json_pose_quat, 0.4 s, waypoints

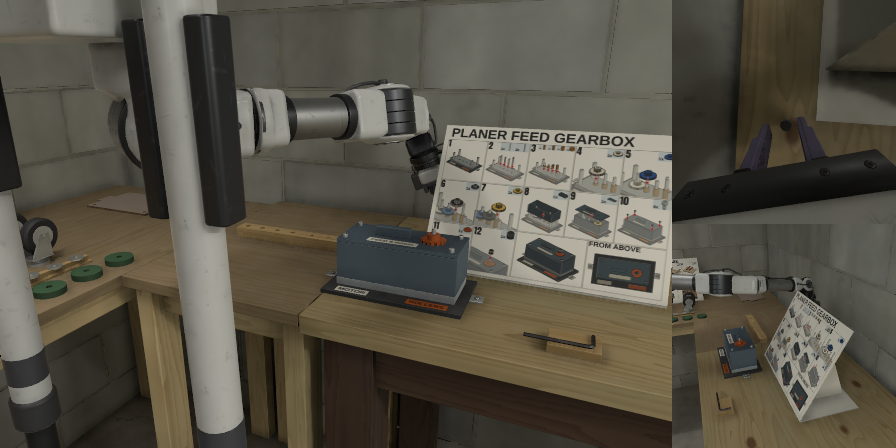R 931 -197 49, 10 -37 -92, -96 -26 0, 36. Base. Camera -237 -459 399, 86 41 -31, 42 -91 -1
{"arm": {"position": [0.931, -0.197, 0.049], "rotation": [0.119, 0.779, -0.596, 0.157], "gripper": 0.036}, "base": [0.000, 0.000, 0.000]}

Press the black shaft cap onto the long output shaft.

{"arm": {"position": [0.932, -0.204, 0.046], "rotation": [0.119, 0.778, -0.595, 0.161]}}
